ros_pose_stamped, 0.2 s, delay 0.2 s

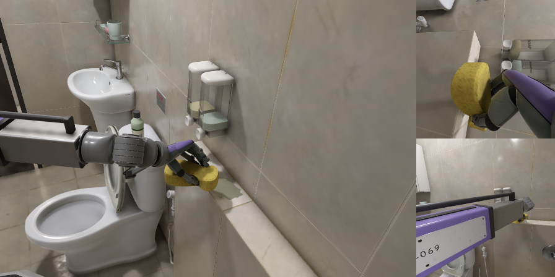R 319 -762 1070, 15 -75 -64, 99 10 11, 44, tips 15 11 123, 21 73 123, 3 68 125, -13 60 120, -28 62 108. Camera -317 -949 1613, 81 21 -54, 30 -95 8
pose: {position: {x: 0.3186, y: -0.7619, z: 1.0704}, orientation: {x: 0.624, y: 0.657, z: -0.241, w: 0.346}}
gripper: {position: 0.0442}
thumb: {thumb_x: 0.0155, thumb_y: 0.0112, thumb_z: 0.1231}
index: {index_x: 0.0206, index_y: 0.0733, index_z: 0.1234}
middle: {middle_x: 0.0034, middle_y: 0.0675, middle_z: 0.1247}
ring: {ring_x: -0.0128, ring_y: 0.0600, ring_z: 0.1197}
little: {little_x: -0.0275, little_y: 0.0615, little_z: 0.1079}

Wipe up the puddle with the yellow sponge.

pose: {position: {x: 0.2678, y: -0.8497, z: 1.0710}, orientation: {x: 0.667, y: 0.621, z: -0.264, w: 0.316}}
gripper: {position: 0.0289}
thumb: {thumb_x: 0.0147, thumb_y: 0.0203, thumb_z: 0.1219}
index: {index_x: 0.0205, index_y: 0.0675, index_z: 0.1224}
middle: {middle_x: 0.0040, middle_y: 0.0602, middle_z: 0.1225}
ring: {ring_x: -0.0126, ring_y: 0.0591, ring_z: 0.1195}
little: {little_x: -0.0273, little_y: 0.0620, little_z: 0.1078}
